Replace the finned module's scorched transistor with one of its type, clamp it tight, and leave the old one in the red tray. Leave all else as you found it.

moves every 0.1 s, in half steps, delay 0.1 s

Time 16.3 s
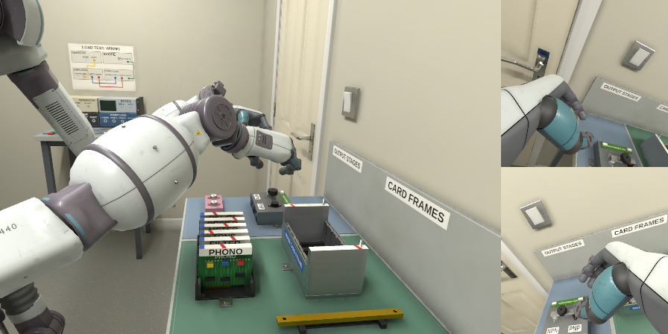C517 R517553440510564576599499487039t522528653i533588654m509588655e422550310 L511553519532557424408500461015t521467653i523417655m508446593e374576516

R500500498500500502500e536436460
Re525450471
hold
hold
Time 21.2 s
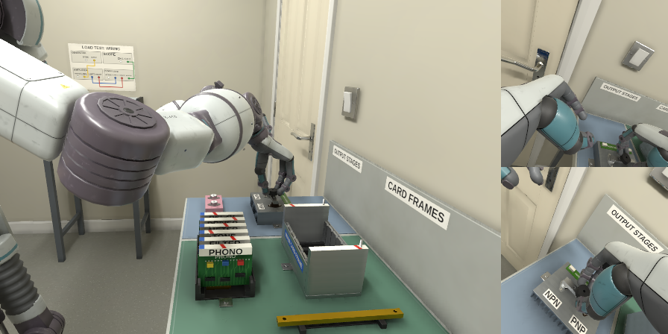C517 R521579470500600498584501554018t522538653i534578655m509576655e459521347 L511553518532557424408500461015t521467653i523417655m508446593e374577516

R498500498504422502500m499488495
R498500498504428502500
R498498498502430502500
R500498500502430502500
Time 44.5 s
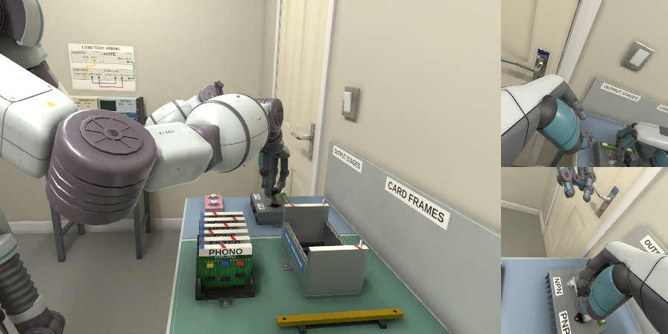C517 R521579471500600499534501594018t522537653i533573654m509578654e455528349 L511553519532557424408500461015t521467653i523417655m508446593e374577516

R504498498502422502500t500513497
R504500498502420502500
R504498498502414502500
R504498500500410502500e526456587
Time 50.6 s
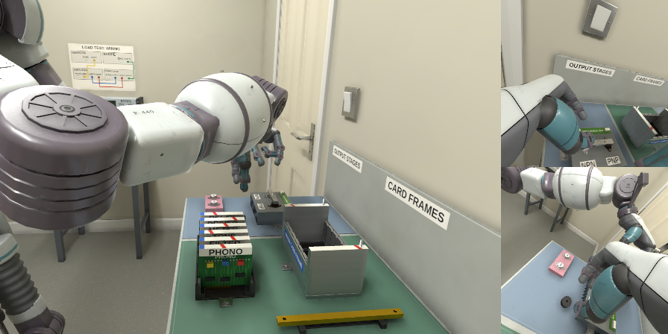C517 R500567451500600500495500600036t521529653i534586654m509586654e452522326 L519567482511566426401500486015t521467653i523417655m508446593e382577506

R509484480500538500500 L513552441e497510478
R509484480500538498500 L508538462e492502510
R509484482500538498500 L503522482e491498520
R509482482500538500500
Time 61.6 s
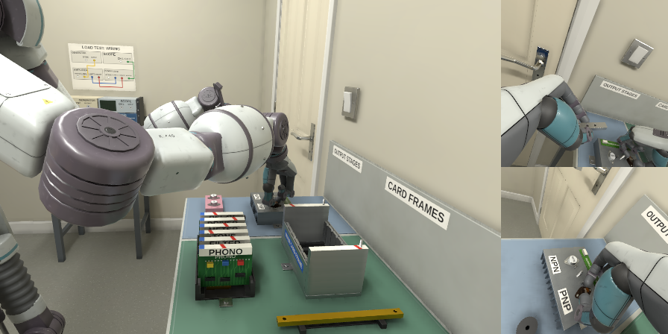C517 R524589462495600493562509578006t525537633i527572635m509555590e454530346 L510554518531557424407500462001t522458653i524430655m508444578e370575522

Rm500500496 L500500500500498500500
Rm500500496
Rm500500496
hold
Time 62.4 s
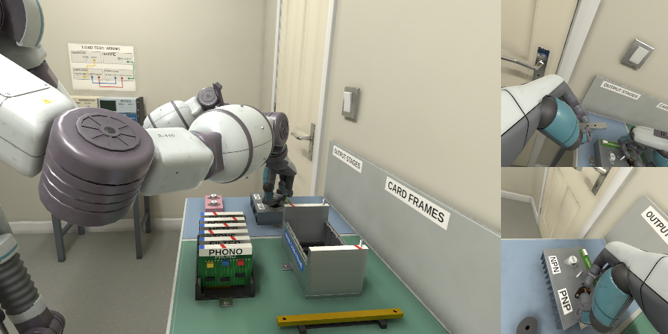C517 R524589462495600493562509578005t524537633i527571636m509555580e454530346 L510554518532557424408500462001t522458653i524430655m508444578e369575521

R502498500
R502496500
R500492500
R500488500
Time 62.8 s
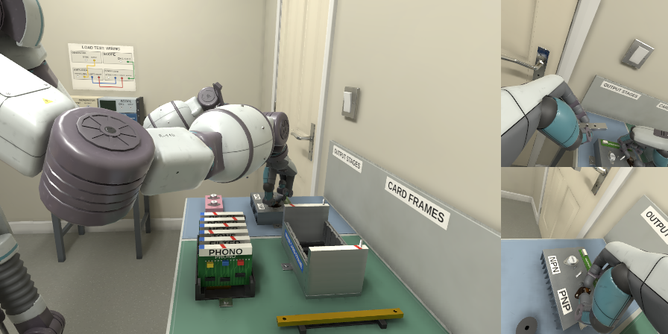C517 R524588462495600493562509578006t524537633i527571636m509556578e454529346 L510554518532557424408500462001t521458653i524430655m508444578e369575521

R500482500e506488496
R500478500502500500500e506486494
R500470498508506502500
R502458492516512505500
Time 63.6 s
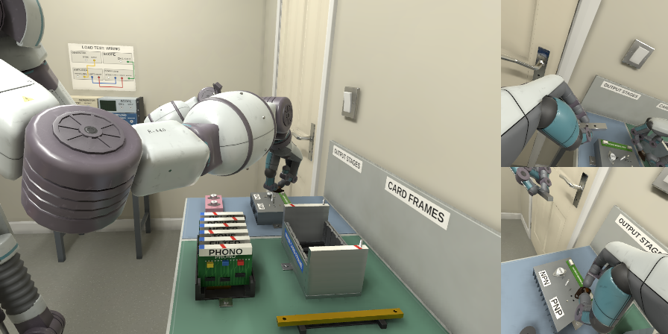C517 R525572457489598515574497567006t524537633i527571636m509556578e450530332 L510554518532557424408500462001t521458653i524430655m508444578e369575521

R528440405547542514500e444522401
R530450399545540514500e440520403
R531458393543540514500
R531464391541540514500
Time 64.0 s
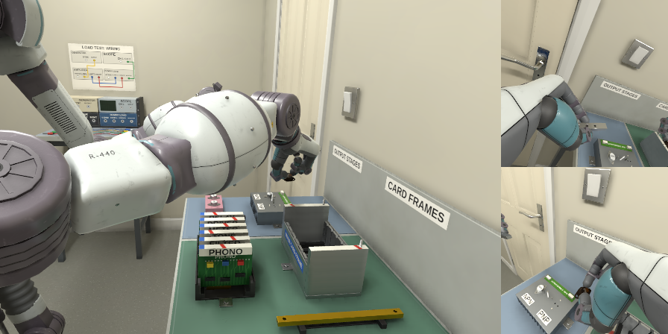C517 R531560440490587548590488541006t524537633i527571636m509556578e438534313 L510554518532557424408500462001t521458653i524430655m508444578e369576521

R531470389538538512500
R533476387534536511500
R533482387530534511500
R533486389526532511500e452498446
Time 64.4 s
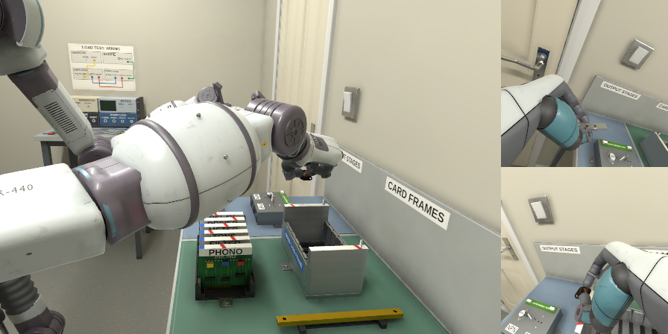C517 R538553418499572570598489513006t524537633i527571636m509556578e426537300 L510554518532557424408500462001t521458653i524430655m508444578e369575521

R533488389522530511500
R535490389518528511500
R533494389516526509500
R533494391512524509500
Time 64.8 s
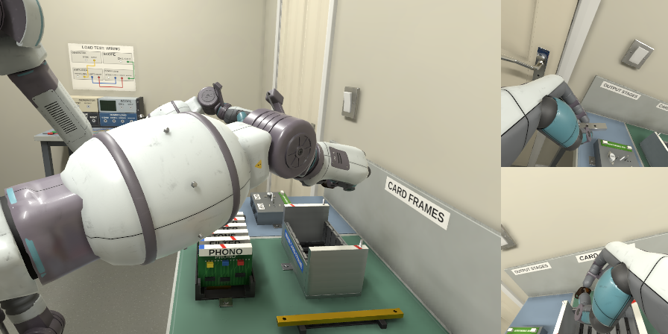C517 R546549393510560580599497490006t524537633i527571636m509556578e418535290 L510554518532557424408500462001t521458653i524430655m508444578e369575521

R533498391510524508500 Lt503489497
R535498391506522510500e481478469
R535504391504520510500e485474469
R535502391500518510500
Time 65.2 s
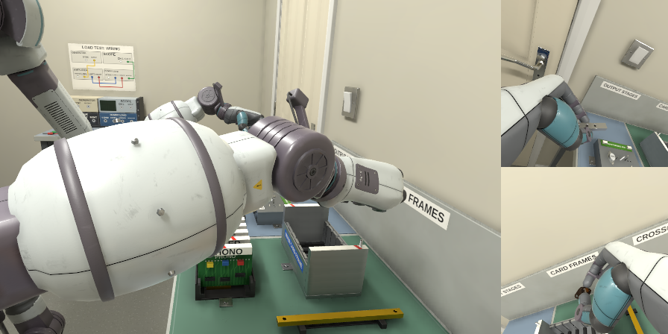C517 R552549374517557581597504476006t524537633i527571636m509556578e414531284 L510554518532557424408500462001t521458653i524430655m508444578e369575521

R535508391498518510500
R535508391496516510500
R535512391492514510500
R535514393488512509500
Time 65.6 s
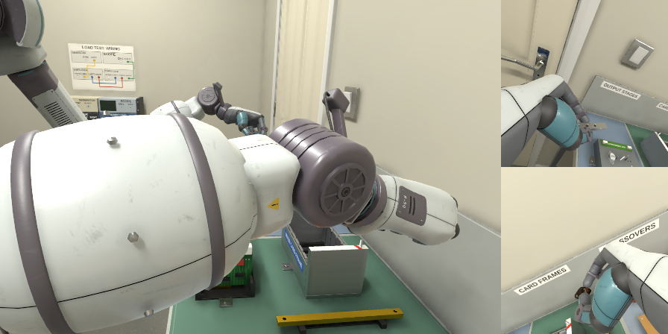C517 R559550352523559578593510465006t524537633i527571636m509556578e414527280 L510554518532557424408500462001t521458653i524430655m508444578e369575521

R535516395485512511500
R535522397483512511500
R537526398481510511500e526474503
R534534399477508513500
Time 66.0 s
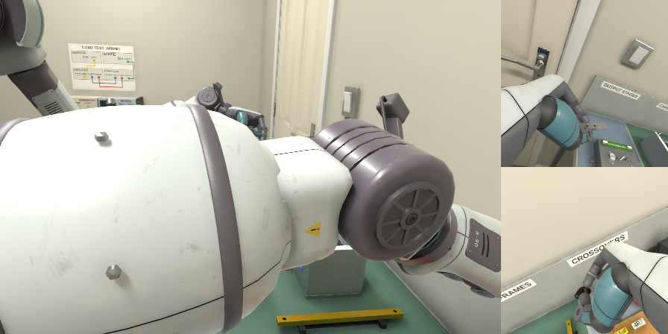C517 R567556328523569568589513456006t524537633i527571636m509556578e417523280 L510554518532557424408500461001t521458653i524430655m508444578e369576521

R534538403475506513500
R532550411473506515500
R529562423469504515500
R525570439469502515500
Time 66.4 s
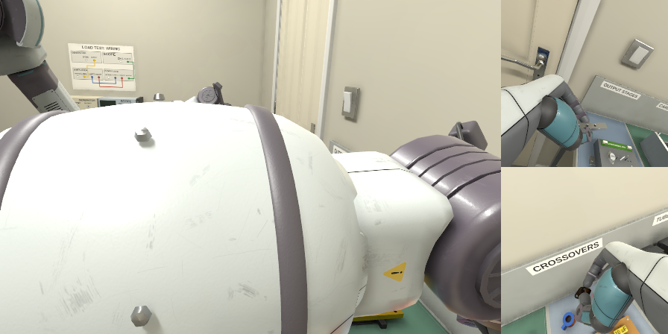C517 R573564310519580557586514452006t524537633i527571636m509556578e425519285 L510554518532558425408500461001t521458653i524430655m508444578e369576521

R518564465473502511500
R509548484480502507500
R502526498488500503500
R500510500494500502500
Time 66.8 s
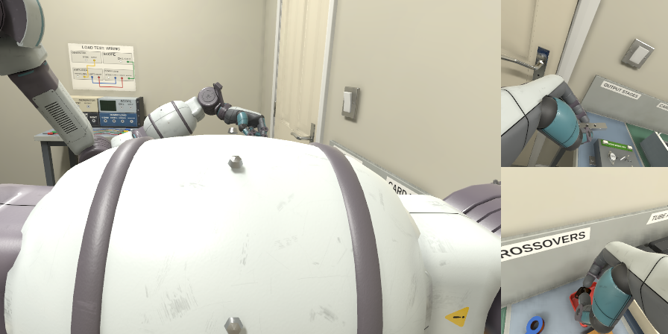C517 R575576303513589544585513449006t524537633i527571636m509556578e430520290 L510554518531558425408500462001t521458653i524430655m508444578e370576521

hold
hold
hold
hold
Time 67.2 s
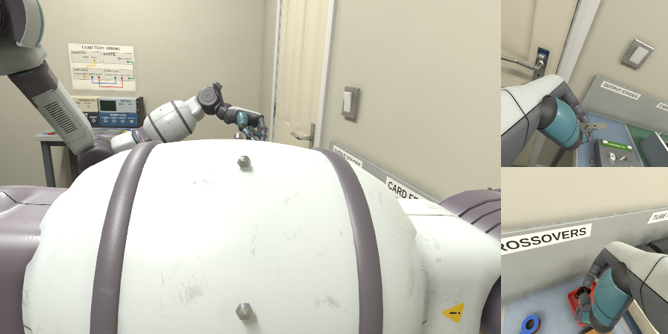C517 R576577303512590542585512449006t524537633i527571636m509556578e431520290 L510554518532557424408500462001t521458653i524430655m508444578e369576521

R498518500
R498538500
R496554500
R498552500e502514510
R498544500e502510508
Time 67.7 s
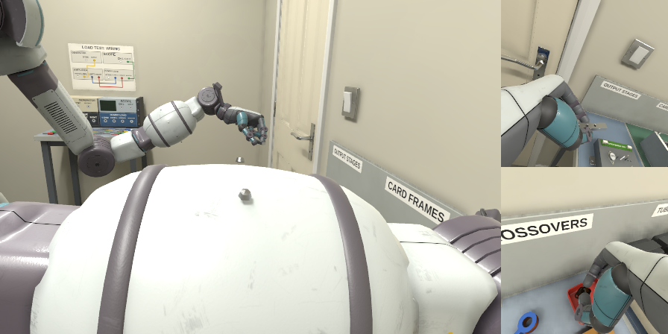C517 R575584303512590542585513449006t524537633i527571636m509556578e431523292 L510554518532557424408500462001t521458653i524430655m508444578e369576521

R500534500
R500528500500502500500
R500526500
R500526500
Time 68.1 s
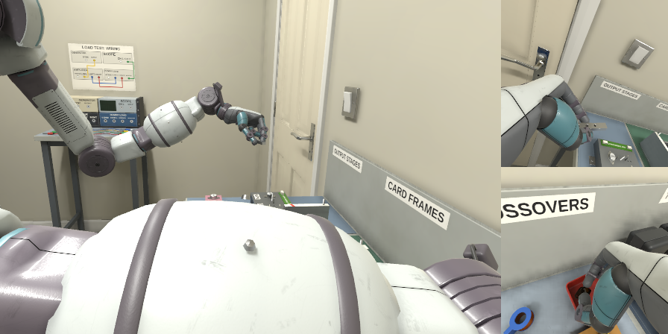C517 R575591303512590542585513448006t524537633i527571636m509556578e431525294 L510554518532557424408500462001t521458653i524430655m508444578e369576521

R500524500
R500514500
hold
hold
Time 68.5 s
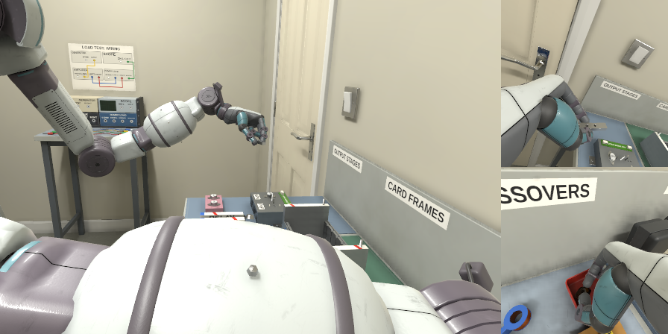C517 R575595303513590542585513448006t524537633i527571636m509556578e432526296 L510554518532557424408500462001t521458653i524430655m508444578e370576521

hold
hold
Rt500502499i501497499
Rt500501500i500499500
Rt500499500i500501500
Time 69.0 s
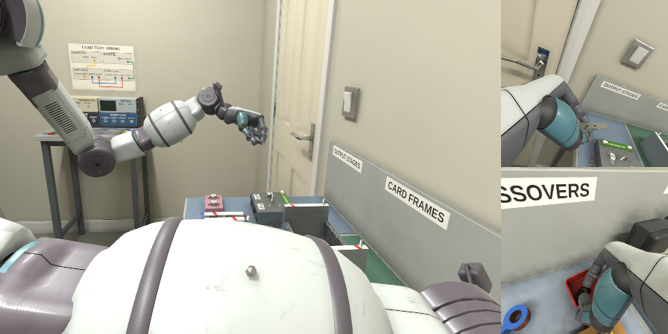C517 R575595303513590542584513448006t524537633i527571636m509556578e432526296 L510554518532557424408500462001t521458653i524430655m508444578e369576521

hold
Rt500498500i500502500
Rt500497500i499505500m500499504
Rt500495500i499510500m500500507
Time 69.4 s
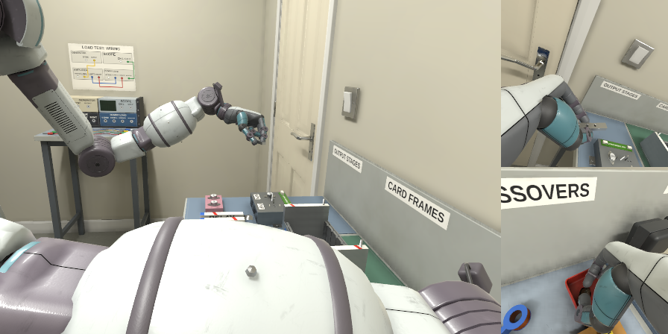C517 R575595303513590542584513448009t524535633i527573636m509556579e432526296 L510554518532557424408500462001t521458653i524430655m508444578e369576521

Rt500497500i499508499m500500507
Rt499500500m500500508
Rt500502500m500500506
R500496500t500503500m500499506
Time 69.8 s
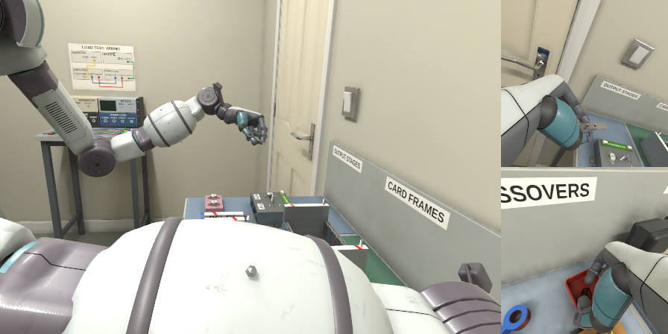C517 R575595303513590542584513448016t524532633i526581635m509555588e432526296 L510554518532557424408500462001t521458653i524430655m508444578e369576521

R500486500
R500478500
R500474498
R500476500
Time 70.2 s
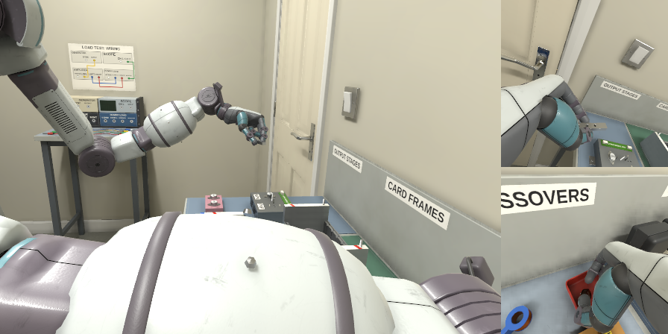C517 R575592303513590542584512448013t524535633i526582635m509554593e431525294 L510554518532557424408500462001t521458653i524430655m508444578e370576521

R500476500
R498468502504498498500
R496452506510498494500
R489434516518498493500
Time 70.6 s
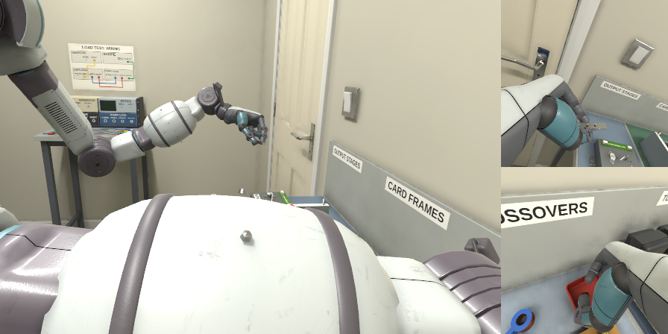C517 R575586303513589544585513449013t524535633i526582635m509554593e429523291 L510554518532557424408500462001t521458653i524430655m508444578e369576521

R477420533525496489500e460488456
R466418555527494489500e450492450
R457424570525494487500e448498454
R452440582525492489500e450506462
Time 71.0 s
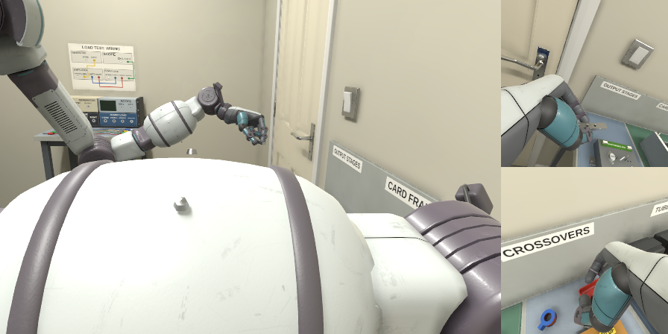C517 R570570311518580557587514453013t524535633i526582635m509554593e420522282 L510554518532557424408500462001t522458653i524430655m508444578e369576521

R452446590525492489500
R450456592522490491500
R446466596520490491500
R446466598518488491500
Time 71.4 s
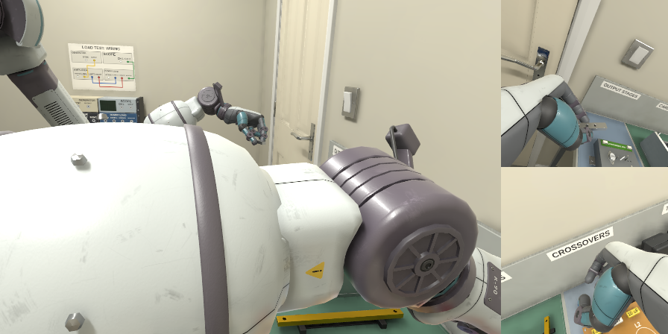C517 R560560330521570569590513460013t524535633i526582635m509554593e411523277 L510554518531557424408500462001t522458653i524430655m508444578e369575521

R446472600514488491500
R445476602512488491500e476510491
R445480602512488491500e480510493
R445482602510486492500
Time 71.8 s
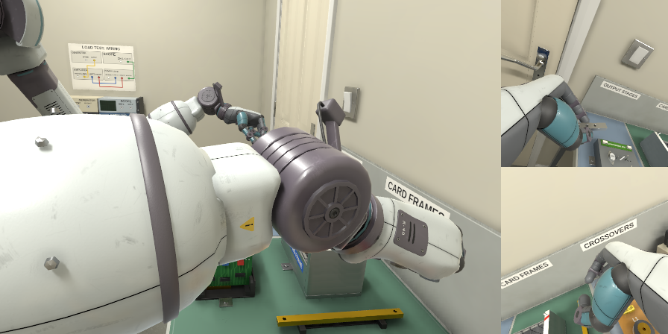C517 R549553350520562576594510467013t524535633i526582635m509554593e406525274 L510554518532557424408500462001t522458653i524430655m508444578e369575521

R445486604508486492500
R447486604506484492500
R445490604504484492500
R445492602502484492500
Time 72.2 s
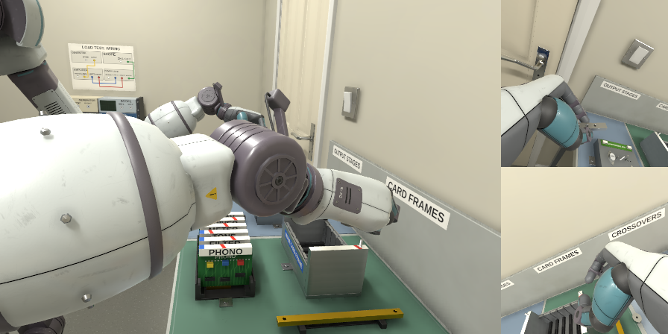C517 R538550371515557581597506477013t524535633i526582635m509554593e404530276 L510554518532557424408500462001t522458653i524430655m508444578e369575521

R445494604500484492500
R447496604498482492500
R447498604494480492500e517520525
R447498604492480492500
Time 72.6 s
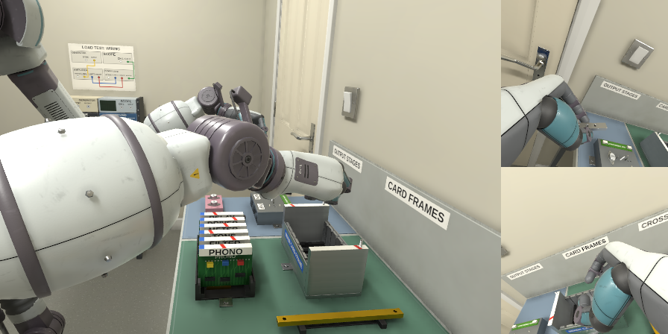C517 R527549392510557582599500488013t524535633i526582635m509554593e406536281 L510554518532557424408500462001t522458653i524430655m508444578e369575521

R445500604492480494500
R445504606490478494500
R447504606488478491500
R447506606484476491500
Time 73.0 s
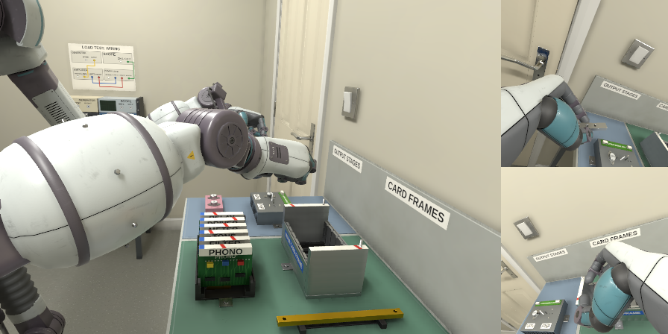C517 R516550413501562578600494503013t524535633i526582635m509554593e411541289 L510554518532557424408500462001t522458653i524430655m508444578e369575521

R445508606482476491500
R447510604480474491500e548508552
R447514606478474491500e552506556
R447516606476474489500e555504565
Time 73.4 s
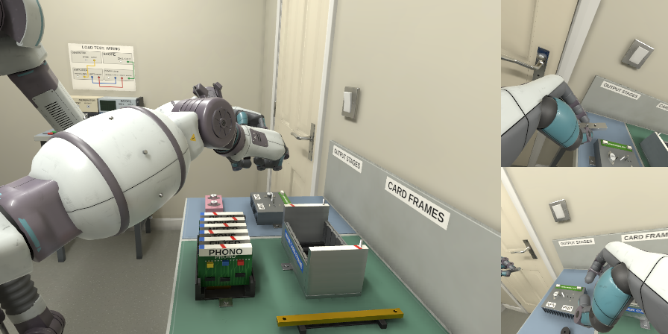C517 R505552434493572569597490520013t524535633i526582635m509554593e420544300 L510554518531557424408500462001t522458653i524430655m508444578e370575521

R447522606474472489500
R447524604470470489500
R449528604468470489500
R449534604466470489500
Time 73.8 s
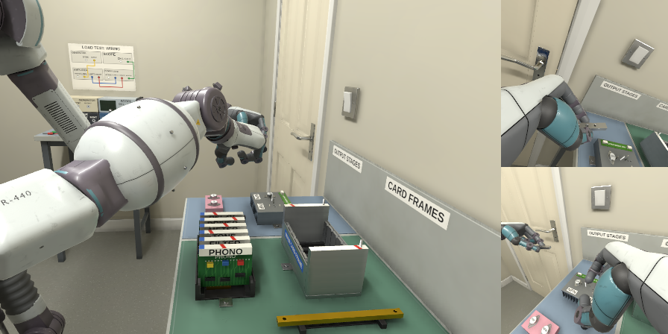C517 R494557455487584552590488541013t524535633i526582635m509554593e432544316 L510554518532558425408500462001t522458653i524430655m508444578e369575521

R449540602464470488500
R450548598463468486500e561484603
R452558594461468486500e557480607
R458570584461468486500
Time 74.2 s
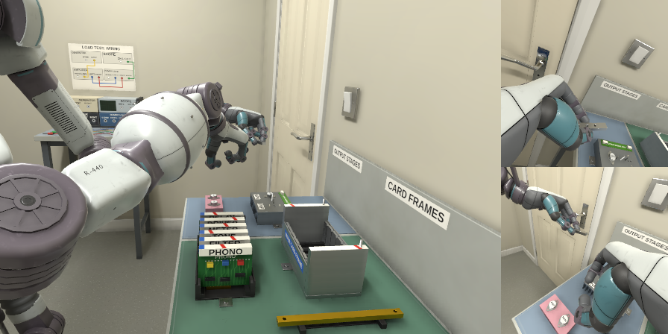C517 R484567474487596526578494562013t524535633i526582635m509554593e444542337 L510554518532558425408500462001t522458653i524430655m508444578e369576521

R465578571461470486500
R476578549464474488500
R485564527474480491500
R496538510484488493500
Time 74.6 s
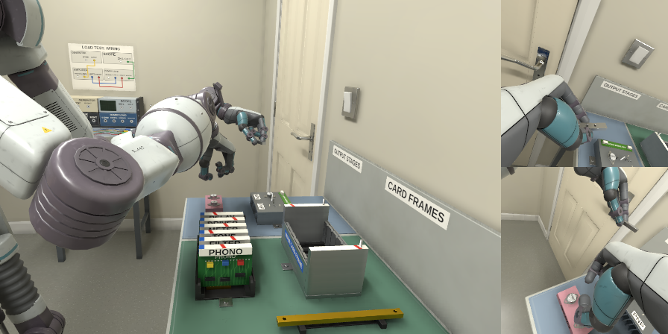C517 R477584487493600497563507577013t524535633i526582635m509554593e449540354 L510554518531557424408500462001t522458653i524430655m508444578e369576521

R498518500
hold
hold
hold
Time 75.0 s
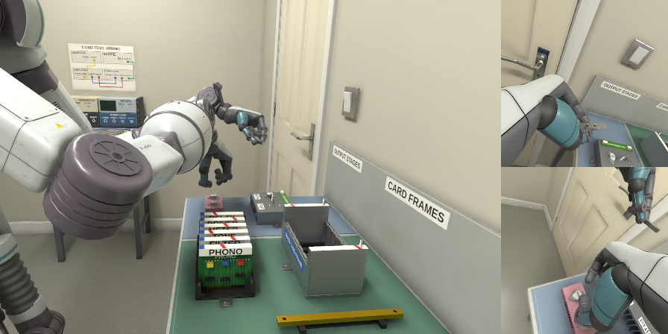C517 R477586486495600493562508578013t524535633i526582635m509554593e449540356 L510554518532557424408500462001t522458653i524430655m508444578e369575521

R500520500
R500538500
R500542500e492510500
R500526502
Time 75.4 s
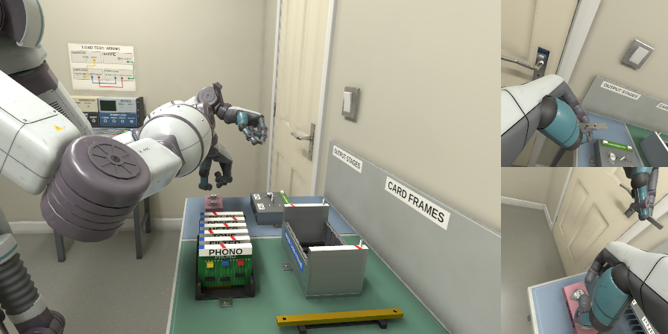C517 R477592487494600493562509578013t524535633i526582635m509554593e448542356 L510554518531557424408500462001t522458653i524430655m508444578e369576521

R502516500
R498518500
R500512500
hold
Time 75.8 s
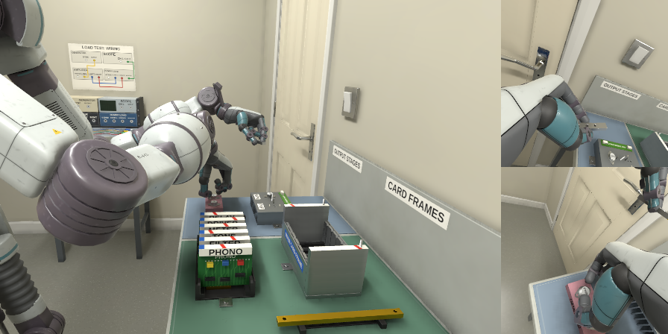C517 R477595487495600493562509578013t524535633i526582635m509554593e447543356 L510554518531557424408500462001t522458653i524430655m508444578e369575521

hold
hold
Ri500499500
Rt500504500i500495500
hold
